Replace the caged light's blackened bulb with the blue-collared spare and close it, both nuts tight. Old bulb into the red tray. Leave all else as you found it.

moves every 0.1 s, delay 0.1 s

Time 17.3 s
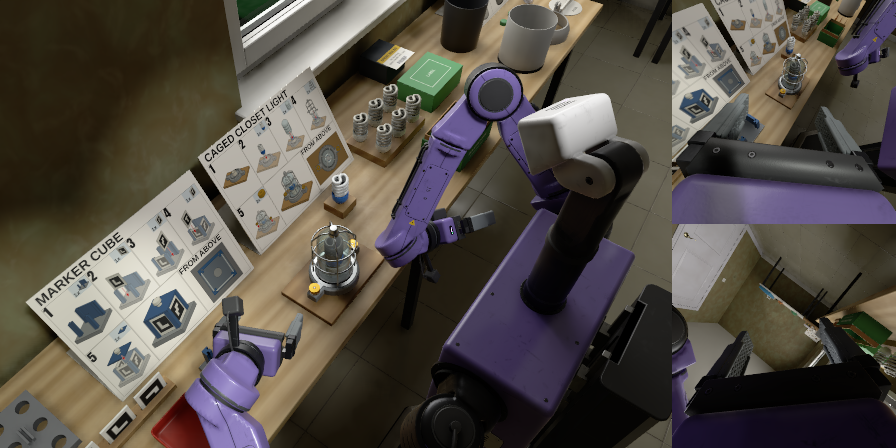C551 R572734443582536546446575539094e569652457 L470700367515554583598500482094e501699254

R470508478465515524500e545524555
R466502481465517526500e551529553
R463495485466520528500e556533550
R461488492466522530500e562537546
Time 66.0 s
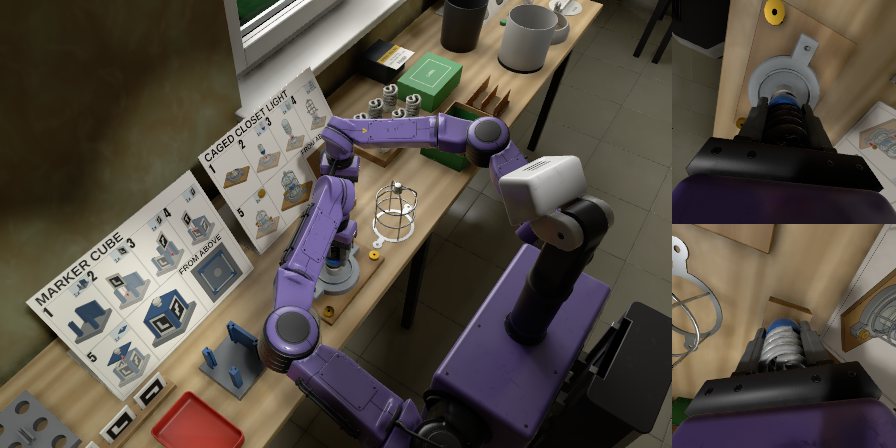C551 R499775499500600500401500512044e581709482 L496764442500600500403500525044e478707360

hold
hold
hold
hold
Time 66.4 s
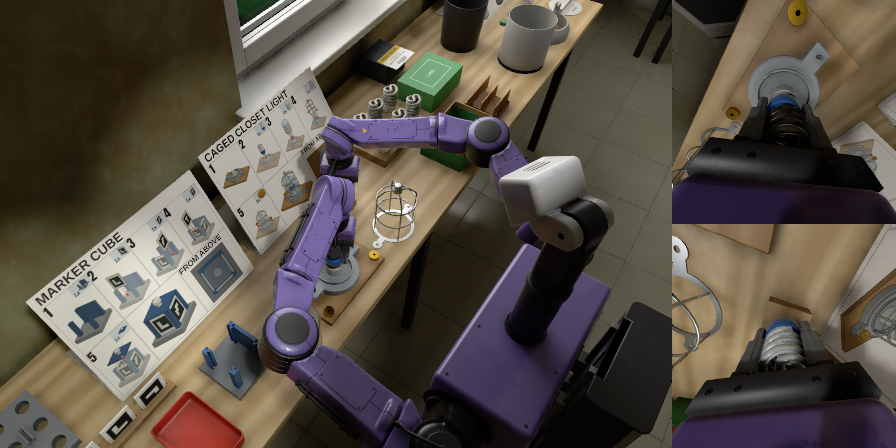C551 R499775499500600500401500512044e581709482 L496764442500600500401500513044e477707360

L501500501500500500511
hold
hold
hold
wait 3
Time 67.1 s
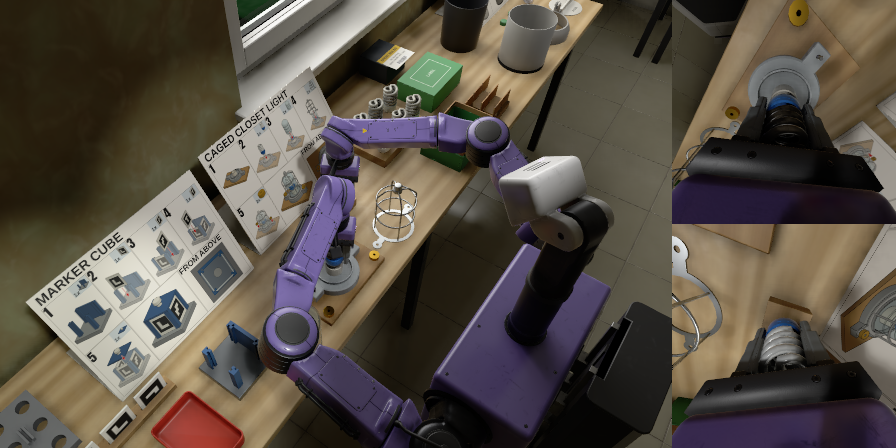C551 R499775499500600500401500512044e581709482 L496764442500600500401500512055e478707360

hold
L500500499500508500500
L500500499500523500500
L500500500500541500500
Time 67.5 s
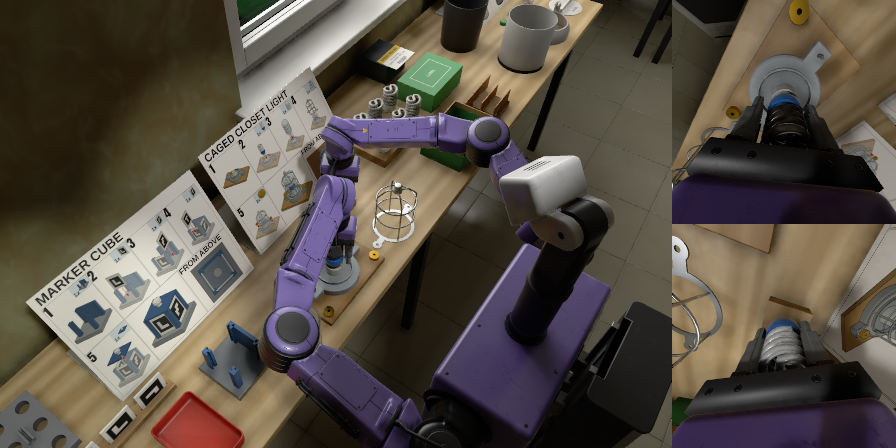C551 R499775499500600500401500512044e581709482 L496764442500600500402500520055e478707360

L500500500500557500500
L500500500500566500500
L500499500500571500500
L500499500500573500500
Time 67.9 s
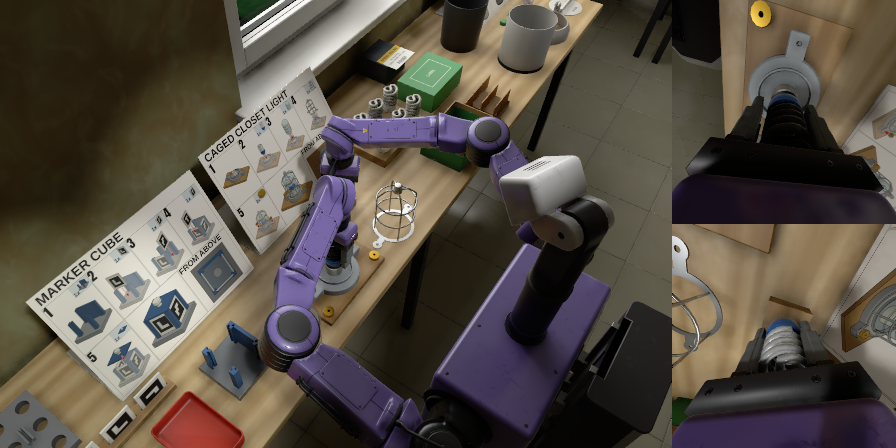C551 R499775499500600500401500512044e581709482 L496764442500600500434500575055e478705360

L500500500500573500500
L500500500500573500500
L500500500500573500500
L500500500500573500500
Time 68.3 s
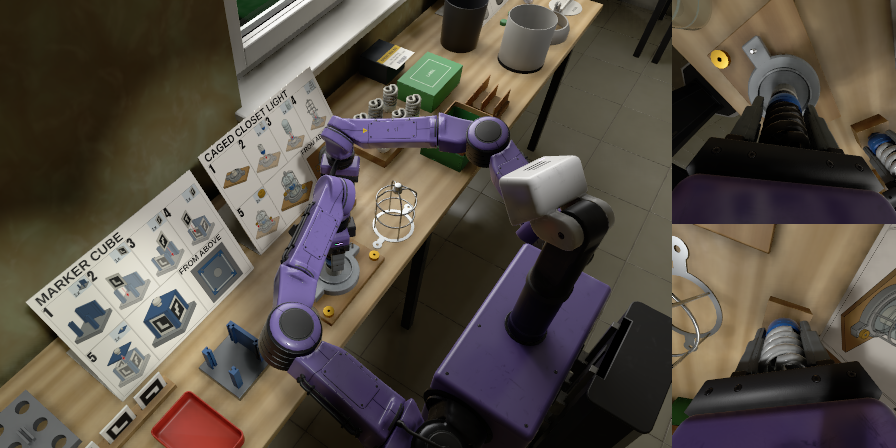C551 R499775499500600500401500512044e581709482 L496764442500600500498500600055e479703360

L500500500500574500500
L500500500500574500500
L500499499500574500500
L500499500500573500500
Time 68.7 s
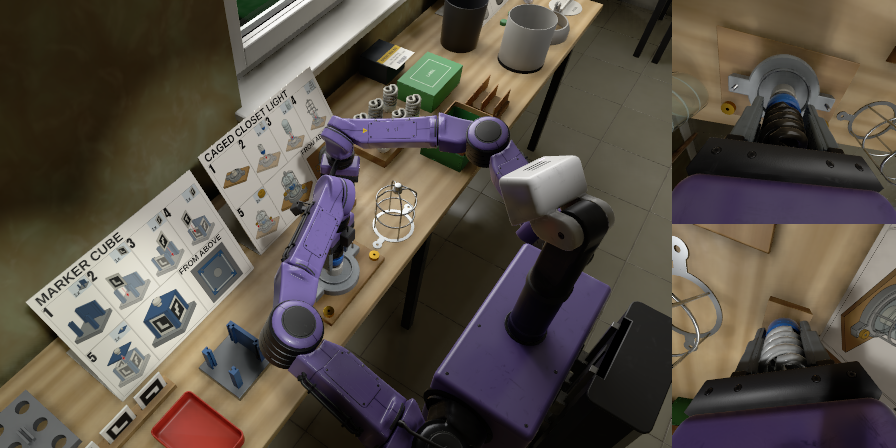C551 R499775499500600500401500512044e581709482 L496764442500600500570500571055e479702360

L500499500500573500500
L500500500500573500500
L500500500500573500500
L500500500500574500500
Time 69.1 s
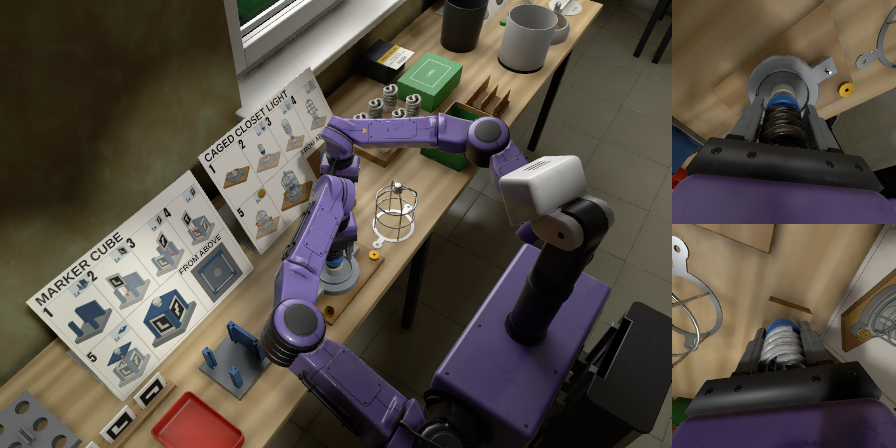C551 R499775499500600500401500512044e581709482 L496764442500600500600500500055e480701360

L500500500500574500500
L500500500500574500500
L500500500500573500500
L500500500500573500500
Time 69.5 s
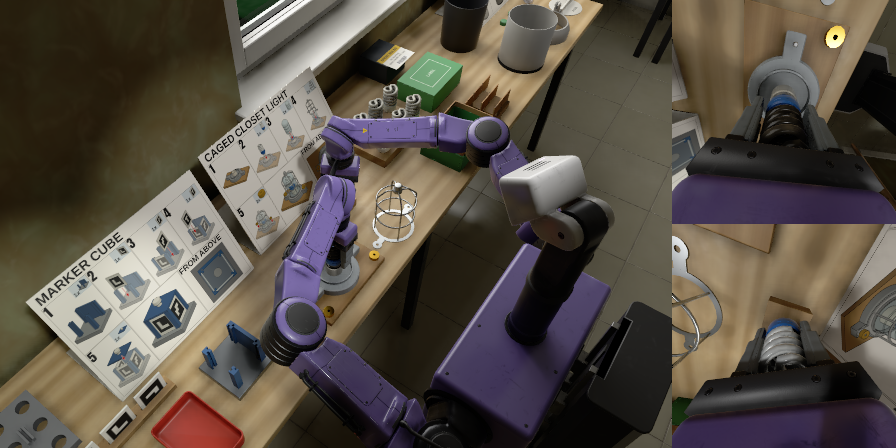C551 R499775499500600500401500512044e581709482 L496764442500600500569500428055e480699360

L500500500500573500500
L500500499500573500500
L500500499500573500500
L500500500500570500500
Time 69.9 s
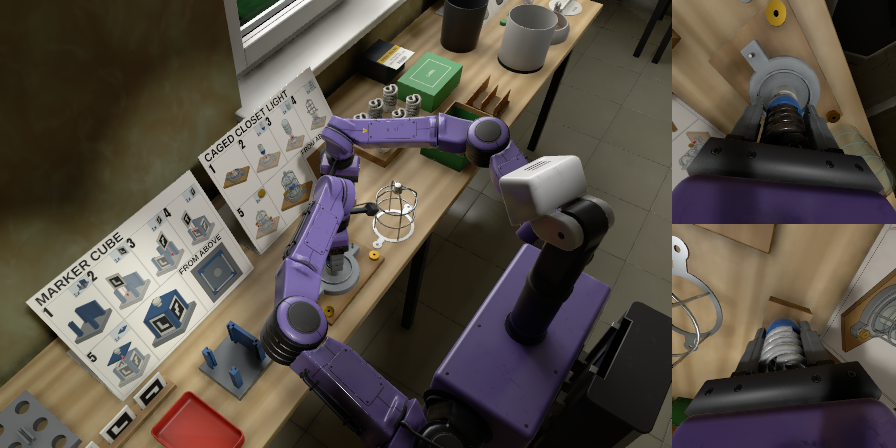C551 R499775499500600500401500512044e581709482 L496764442500600500497500400055e480699360

L500500500500564500500
L500500500500549500500
L500499500500530500500
hold
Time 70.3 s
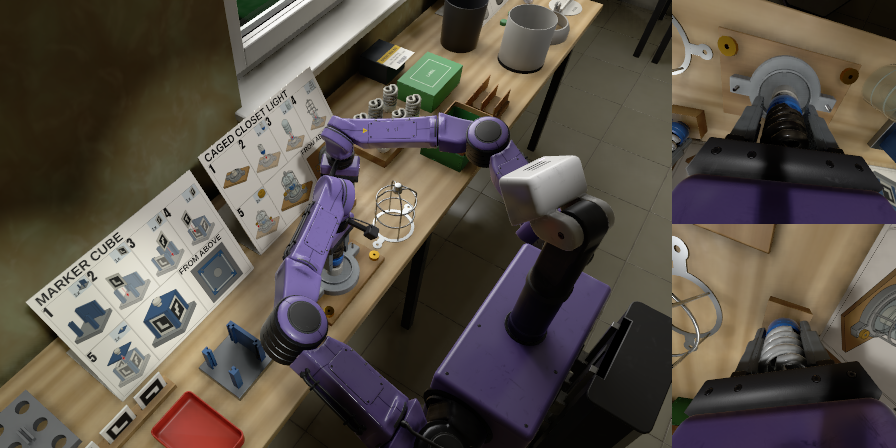C551 R499775499500600500401500512044e581709482 L496764442500600501436501423055e480698360

hold
L500500500500501500494
hold
L500500500500500500494
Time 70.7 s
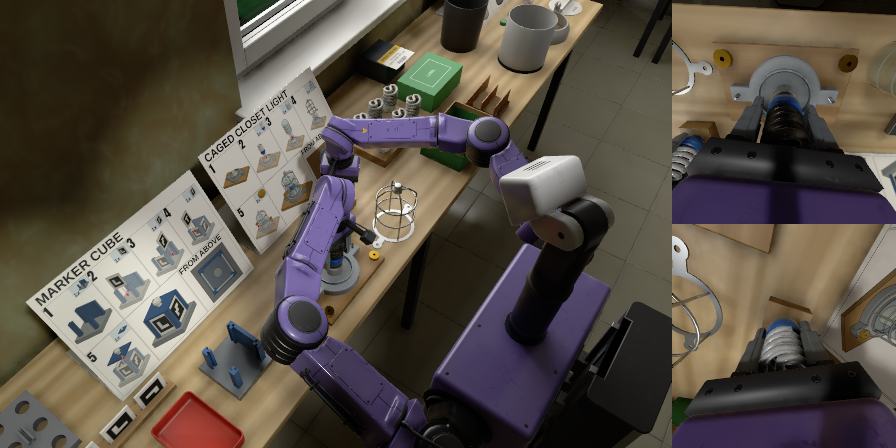C551 R499775499500600500401500512044e581709482 L496764442500600500431501428049e481698360

L500500500500500500494
L500500500500500500494
L501500500500500500494
hold
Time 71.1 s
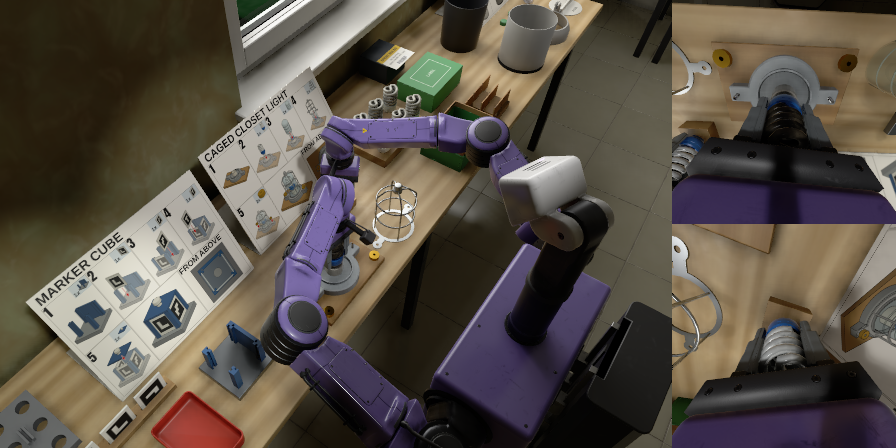C551 R499775499500600500401500512044e581709482 L496764442500600500431500428044e481698360

L501500500500500500494
L501500500500492500500
L501500500500478500500
L501500500500460500500
L501500500500445500500
L501500500500435500500
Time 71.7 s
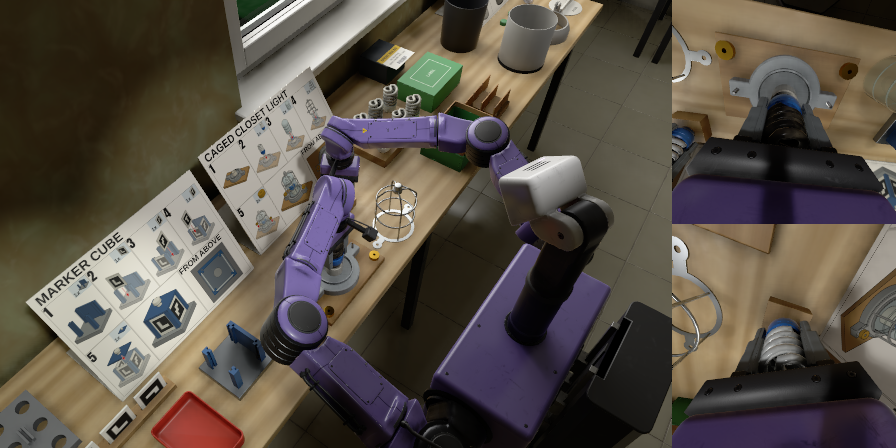C551 R499775499500600500401500512044e581709482 L496764442500600500451500413044e480698360

L501500500500430500500
L501500500500428500500
L501500500500428500500
L501500500500439500500
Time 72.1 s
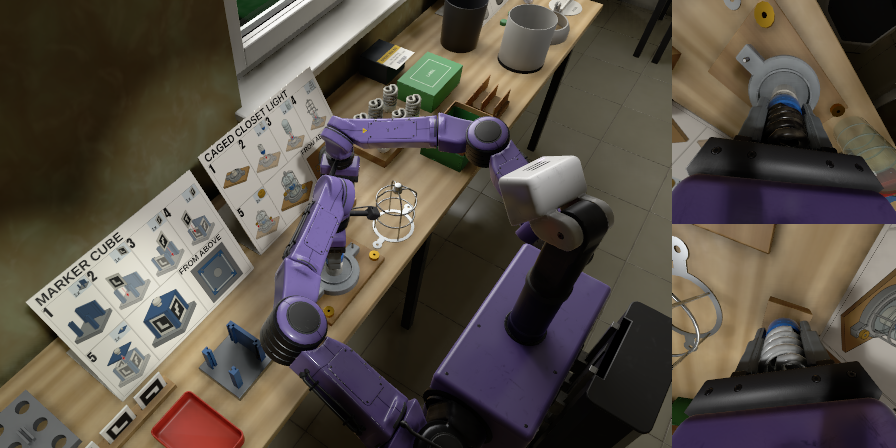C551 R499775499500600500401500512044e581709482 L496764442500600500523500403044e480699360

L501500500500460500500
hold
L501500500500492500500
hold
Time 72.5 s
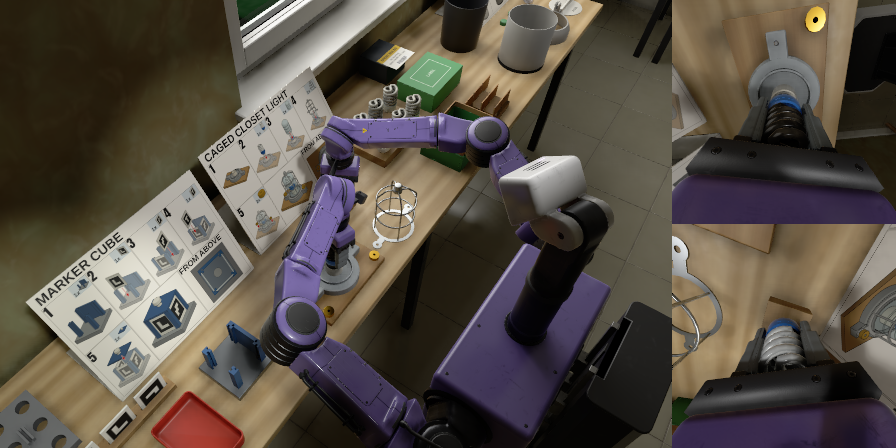C551 R499775499500600500401500512044e581709482 L496764442500600500562500421044e480699360

hold
hold
L501500500500478500500
L501500500500457500500
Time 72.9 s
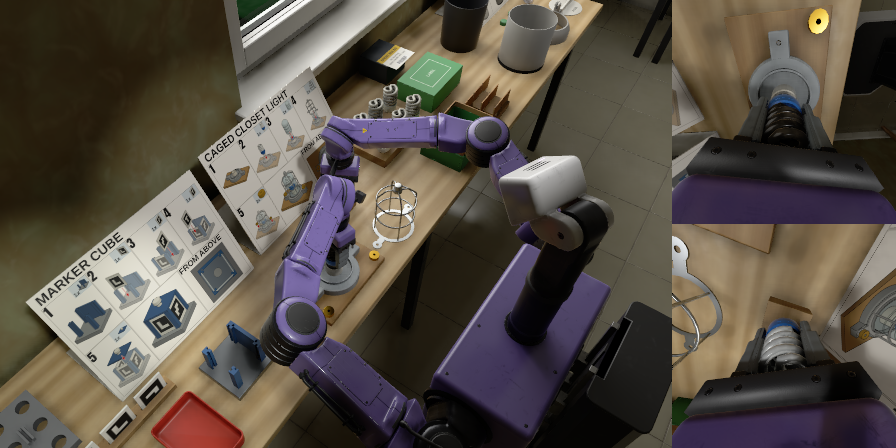C551 R499775499500600500401500512044e581709482 L496764442500600500563500423044e480699360

L501500500500438500500
L501500500500431500500
L501500500500428500500
L501500500500428500500
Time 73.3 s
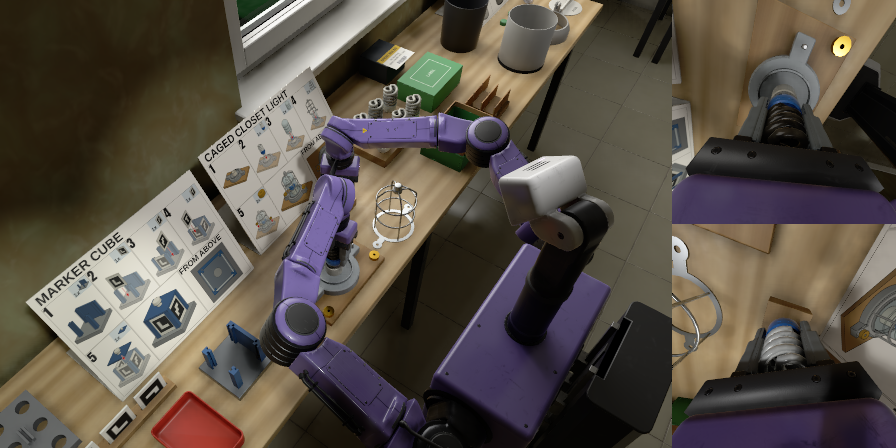C551 R499775499500600500401500512044e581709482 L496764442500600500597500474044e480700360

L501500500500428500500
L501500500500428500500
L501500500500427500500
L501500500500427500500
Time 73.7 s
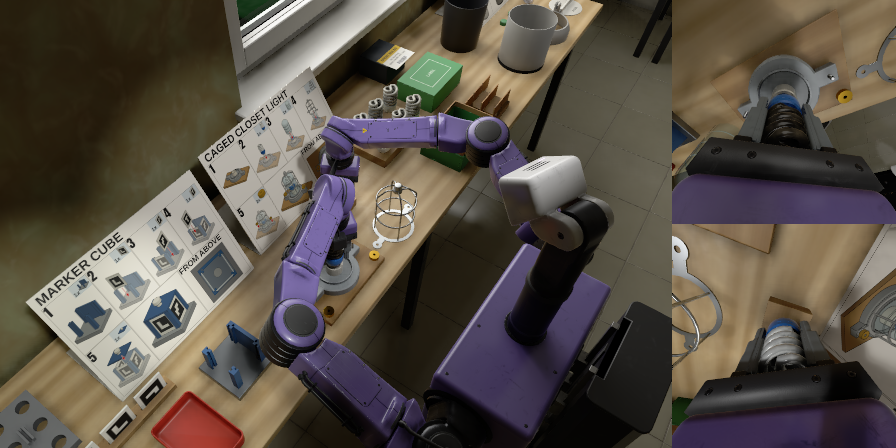C551 R499775499500600500401500512044e581709482 L496764442500600500587500549044e479701360

L501500500500427500500
L501499500500427500500
L501500500500428500500
L501500500500429500500
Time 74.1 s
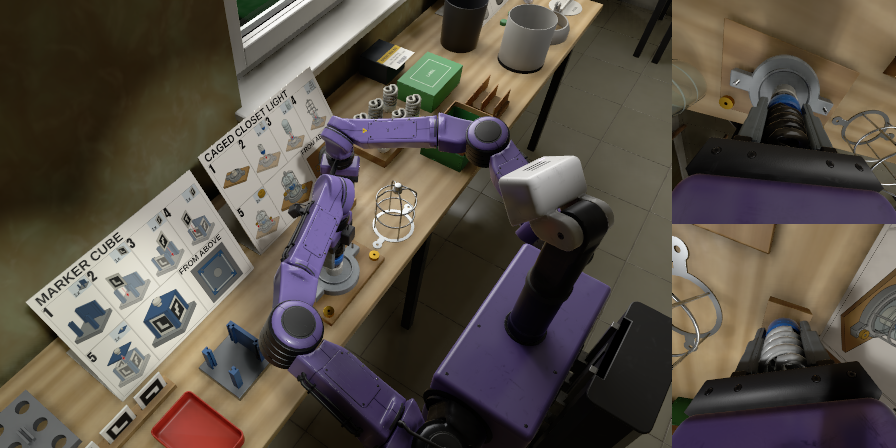C551 R499775499500600500401500512044e581709482 L496764442500600500527500596044e479703360

L501500500500434500500
L501500500500441500500
L501500500500453500500
L501500500500463500500
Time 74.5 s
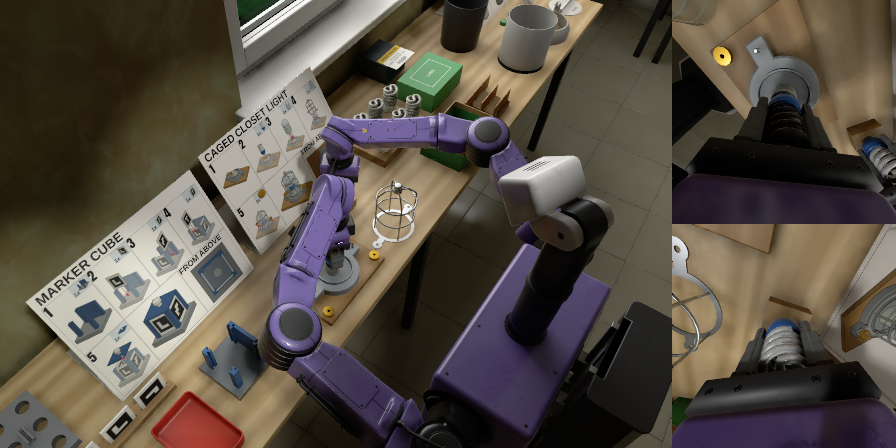C551 R499775499500600500401500512044e581709482 L496764442500600500459500591044e478704360

L501500500500469500500
L501500500500473500513
L501500500500481500500
hold
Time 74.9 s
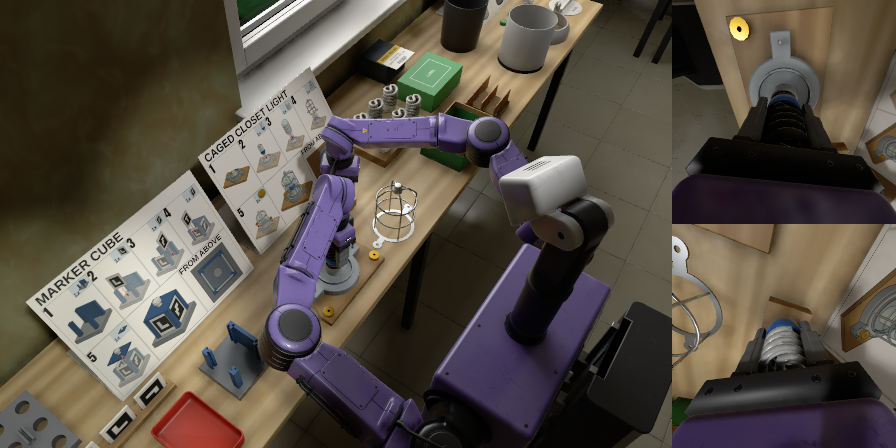C551 R499775499500600500401500512044e581709482 L496764442500600500431500572057e478705360

hold
L500500500500501500500
L500500500500511500500
L500500500500522500500
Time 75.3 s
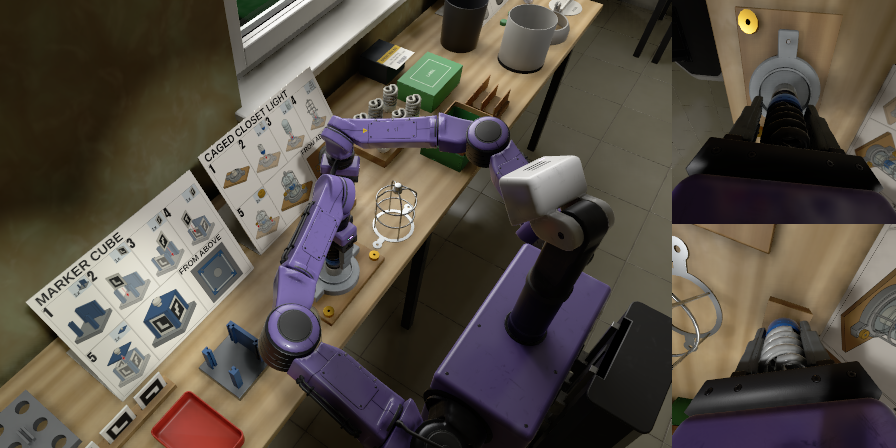C551 R499775499500600500401500512044e581709482 L496764442500600500428500570057e478705360

L500500500500530500500
L500500500501532500500
L500500500502525497500
L501500500505514492500
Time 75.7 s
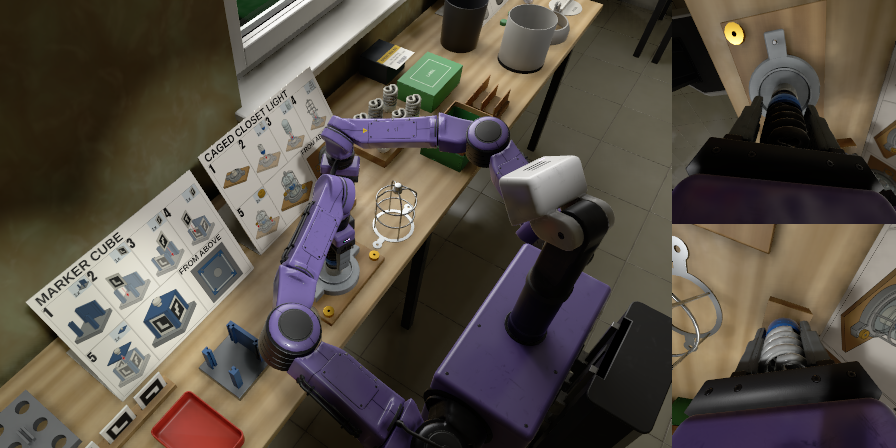C551 R499775499500600500401500512044e581709482 L496764442500600500451500587057e478705360

L502500501508506484500
L502500501511502476500
L503500502514500471500
L503499501515500468500
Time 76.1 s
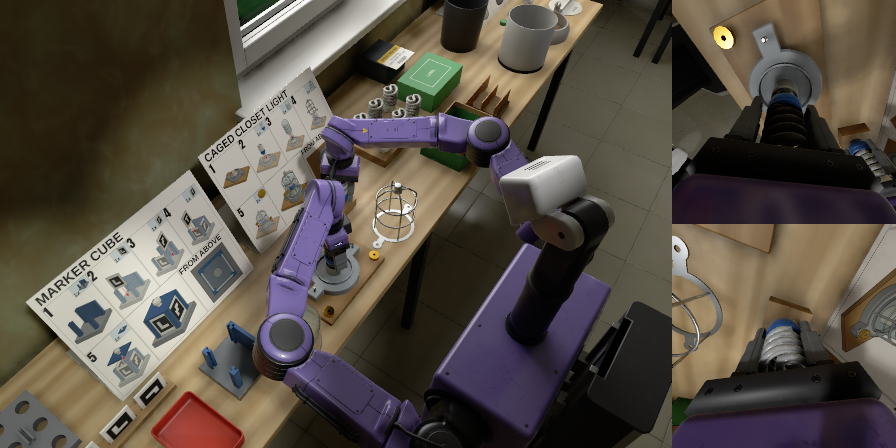C551 R499775499500600500401500512044e581709482 L497764442518598508458500591057e473712354

L503498501516499467500
L502497501515500468500
L501498501513500473500
L500498501510500480494
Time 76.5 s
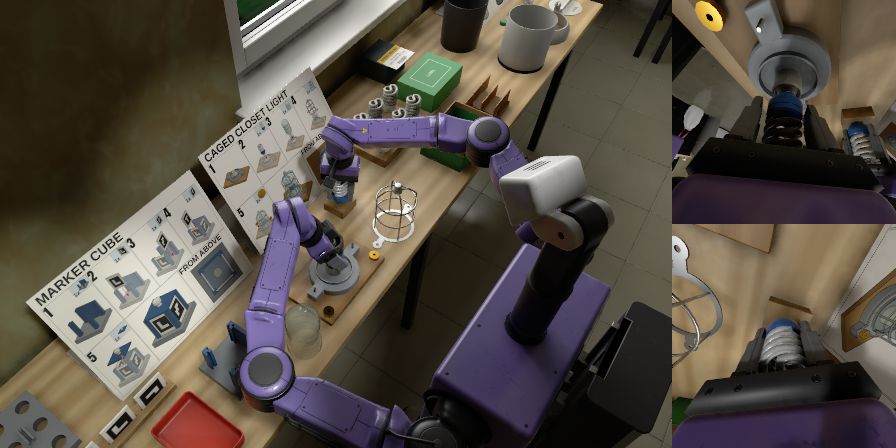C551 R499775499500600500401500512044e581709482 L498763443553582524458500591057e468724346

hold
L500499500503499494494
hold
L501500500500500499494
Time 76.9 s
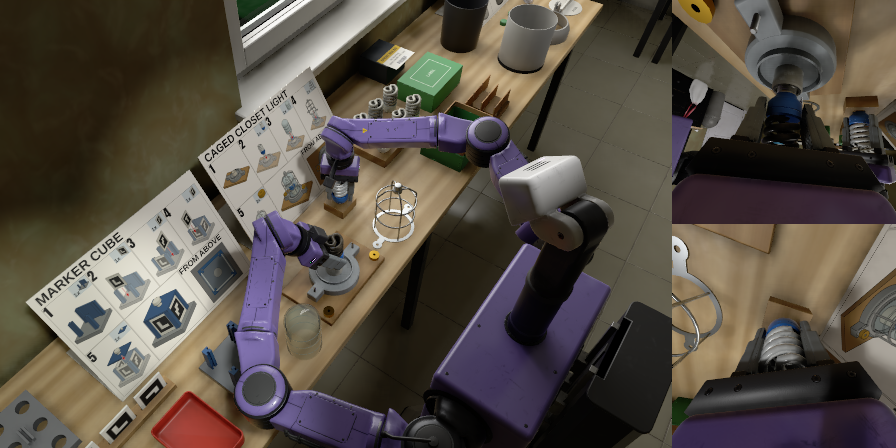C551 R499775499500600500401500512044e581709482 L498763443560574528458500591048e467728344

hold
L500499500500500500494
L500498500
L500496500500500500500
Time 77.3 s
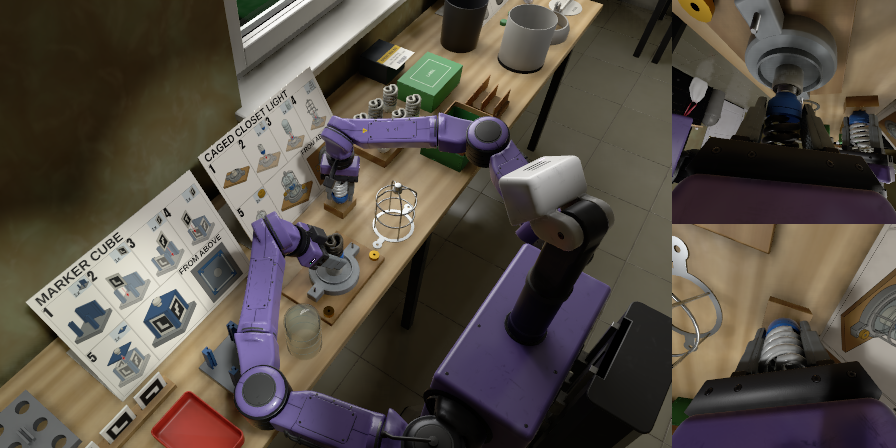C551 R499775499500600500401500512044e581709482 L498763443561574528458500591048e467728344

hold
hold
hold
hold
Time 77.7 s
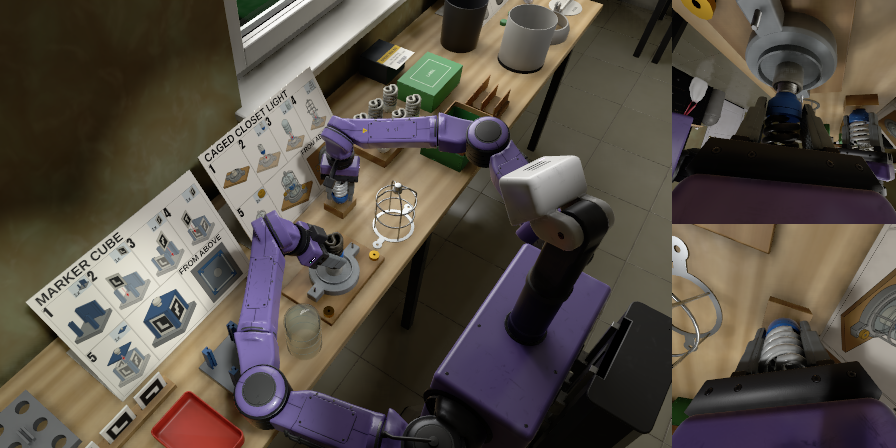C551 R499775499500600500401500512044e581709482 L498762443561574528458500591048e467728344

L500495500
L500489499
L499478498
L498467495
L493454489
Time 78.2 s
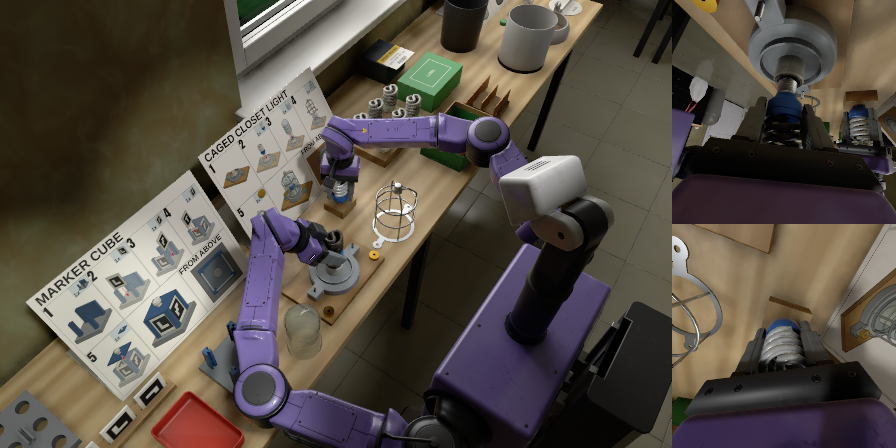C551 R499775499500600500401500512044e581709482 L497757443561574528458500591048e467725344

R500499500 L489445481500501501500
R500495500 L482445472499503505500
R500490500 L477452464499506510500
R500479499 L470466455498511517500
